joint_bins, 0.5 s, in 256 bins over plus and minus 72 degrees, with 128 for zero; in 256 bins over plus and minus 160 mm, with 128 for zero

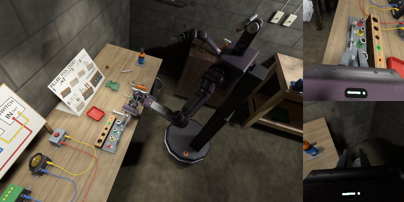R joints 18 34 -4 107 -45 -53 -116, 643 -280 221, 83 3 -56, 3 -100 -1, 30. L joints -1 54 -17 88 47 -97 -93, 391 625 69, -16 77 -62, 88 39 26, 20. Torso joints 796. Base. Camera -28 1031 1100, 31 -52 -79, -76 -64 13

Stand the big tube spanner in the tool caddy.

128 128 128 128 127 128 128 70 143 135 114 141 115 127 125 88 127 128 128 128
